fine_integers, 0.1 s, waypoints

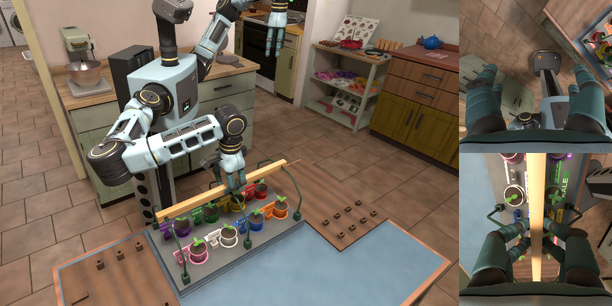R 384 -347 200, -1 2 -100, -76 65 2, 12, tips 18 -13 130, 19 16 131, -19 16 131, -19 -13 131. L 415 186 464, 0 0 -100, 0 -100 0, 112, tips 19 66 131, 19 -66 131, -19 -66 131, -19 66 131. Base. Camera 555 -958 753, -22 79 -57, 96 28 1
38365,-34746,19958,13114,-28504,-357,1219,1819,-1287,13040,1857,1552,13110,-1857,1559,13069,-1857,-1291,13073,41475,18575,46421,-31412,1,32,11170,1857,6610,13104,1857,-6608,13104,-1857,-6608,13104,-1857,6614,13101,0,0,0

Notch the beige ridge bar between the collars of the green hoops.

38306,-34868,19289,13114,-28505,-358,69,1821,665,12048,1857,-1641,11260,-1857,-1532,11279,-1857,1682,11347,41467,18543,46425,-31421,6,21,11170,1857,6610,13104,1857,-6608,13104,-1857,-6608,13104,-1857,6614,13101,-61,-53,-1
